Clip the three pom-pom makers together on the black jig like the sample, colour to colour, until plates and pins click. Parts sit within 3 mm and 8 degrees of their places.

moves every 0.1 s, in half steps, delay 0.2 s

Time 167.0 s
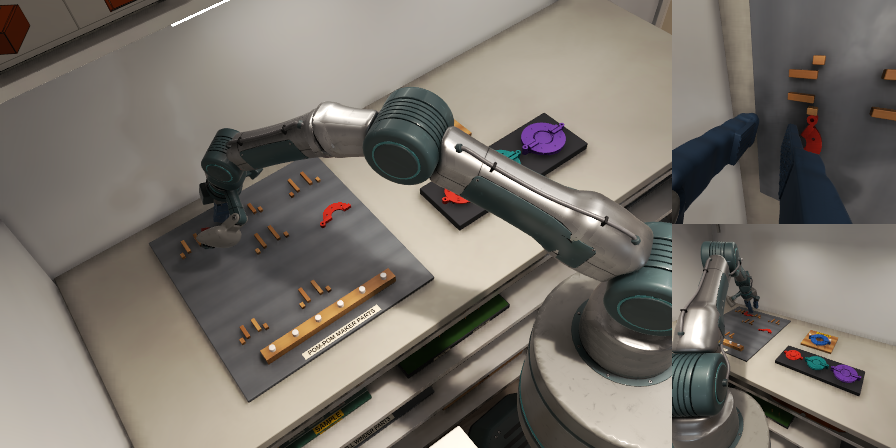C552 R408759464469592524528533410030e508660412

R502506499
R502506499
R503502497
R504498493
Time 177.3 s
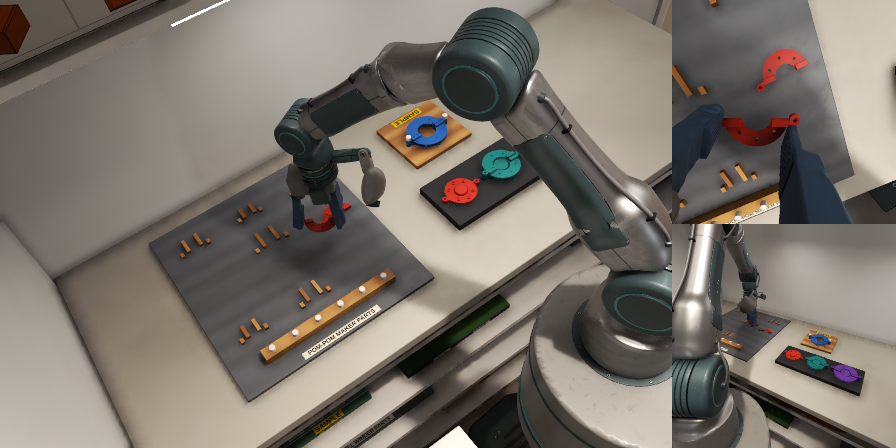C552 R475749447512599499599488494066e531629408

R631496543502480501500
R633498543502480499500
R631498543501480498500
R631498543501480498500
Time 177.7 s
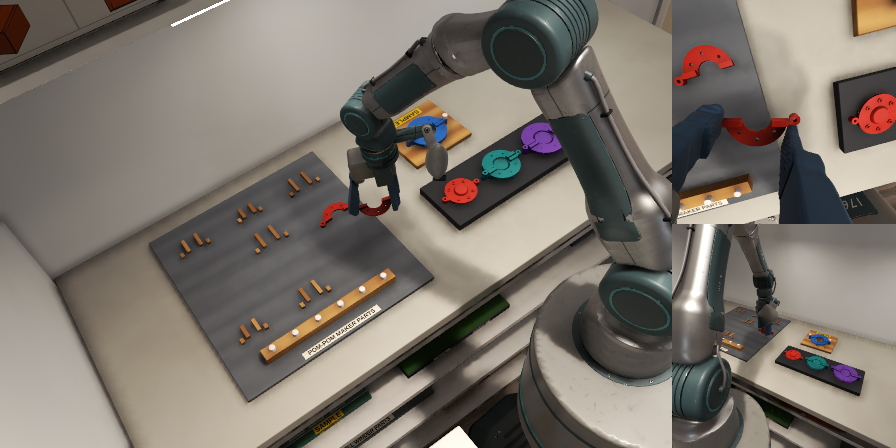C552 R503749456511599501599489509066e547620410

R629498542501480498500
R624498540502480499500
R610502536502482499500
R579510527501488498500
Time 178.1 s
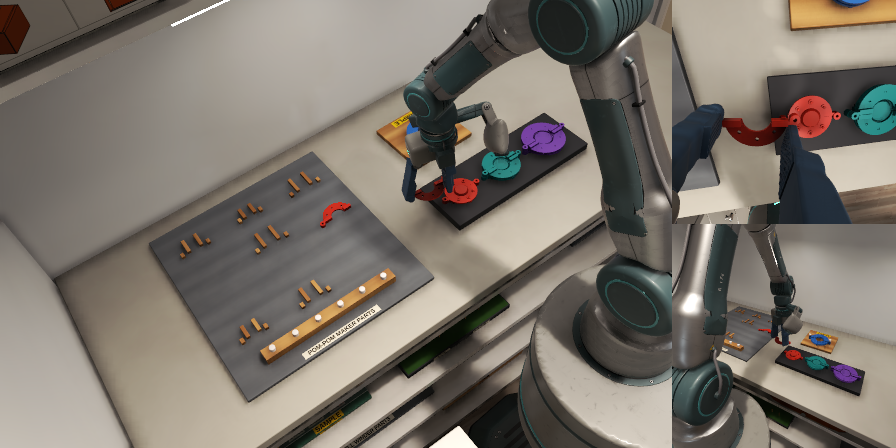C552 R530749465511599502596489524066e560614412

R549518517501492498500
R522520509
R508518502
hold
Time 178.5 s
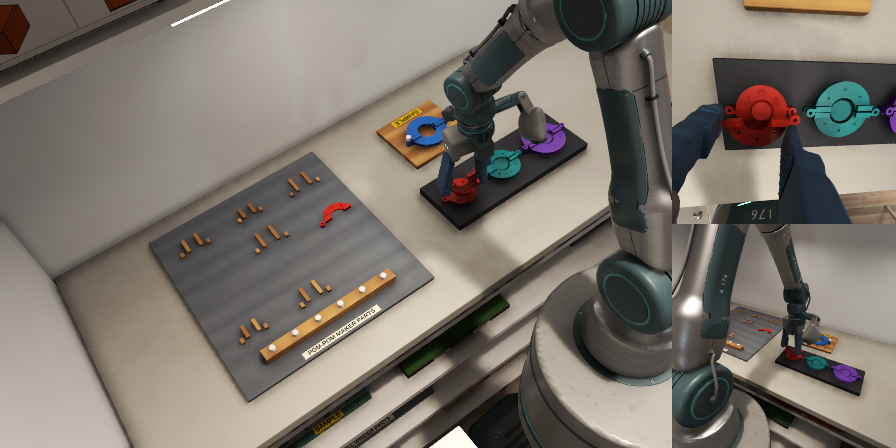C552 R545752470511599503594489532066e568613415

hold
R501498498
hold
hold
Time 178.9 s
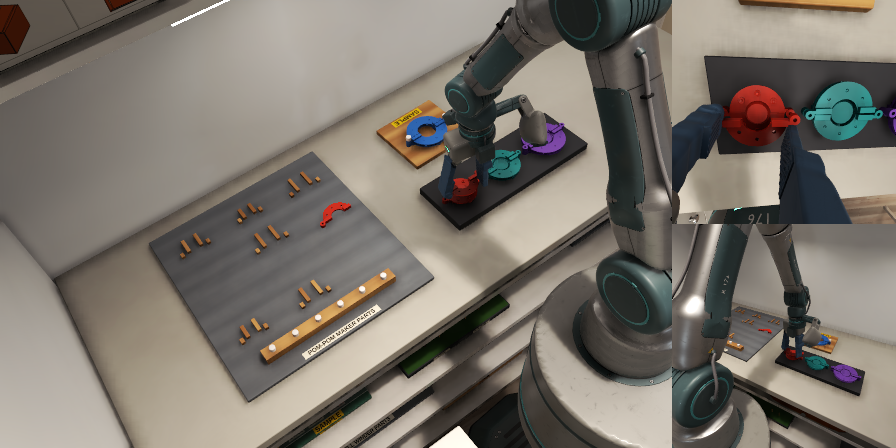C552 R545754470511599504594488532066e567614417

R501504498
R501510496
R503512497
R502508499
